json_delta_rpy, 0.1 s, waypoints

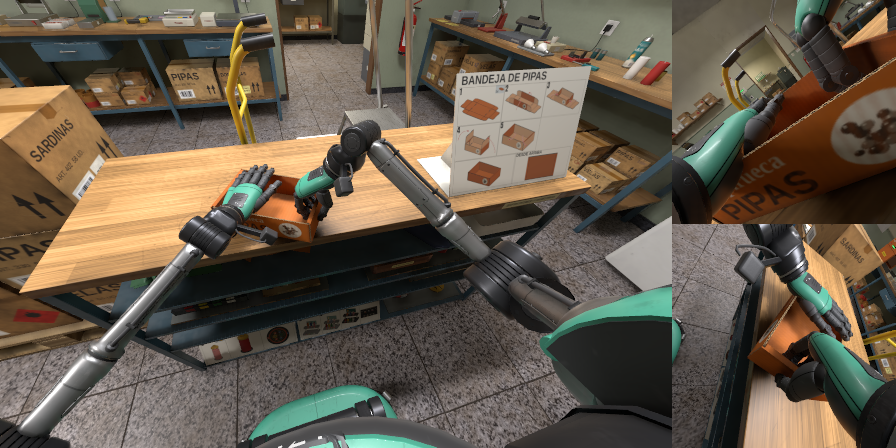R 505 -89 889, -2 -11 -99, 41 91 -11, 5, tips 16 40 122, 21 59 124, 5 59 123, -12 58 121, -27 61 109. L 597 34 858, 48 -20 -85, -78 34 -52, 29, tips 56 -104 74, 26 -143 96, 4 -153 102, -18 -146 96, -40 -123 86. Base. Camera 130 -22 1298, 63 -19 -75, -26 -96 3

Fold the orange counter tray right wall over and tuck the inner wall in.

{"right": {"position": {"x": 31.4, "y": 1.2, "z": -1.1}, "rotation": {"roll": 0.7, "pitch": 0.8, "yaw": 0.4}, "grip": 0.00, "thumb": {"thumb_x": 1.9, "thumb_y": 21.1, "thumb_z": -8.7}, "index": {"index_x": -0.3, "index_y": -12.0, "index_z": -4.0}, "middle": {"middle_x": 0.0, "middle_y": -5.2, "middle_z": -1.8}, "ring": {"ring_x": 0.1, "ring_y": -3.4, "ring_z": -1.2}, "little": {"little_x": 0.0, "little_y": -1.6, "little_z": 0.0}}, "left": {"position": {"x": 32.2, "y": 0.8, "z": -6.0}, "rotation": {"roll": -0.1, "pitch": -0.1, "yaw": 0.0}, "grip": 0.30, "index": {"index_x": 1.0, "index_y": 3.0, "index_z": 3.0}, "middle": {"middle_x": 0.0, "middle_y": 0.9, "middle_z": 1.0}, "ring": {"ring_x": -0.2, "ring_y": 0.6, "ring_z": 0.8}, "little": {"little_x": -0.1, "little_y": 0.0, "little_z": 0.0}}, "base": {"forward": -0.2, "left": -0.1, "turn_left": 0.0}}
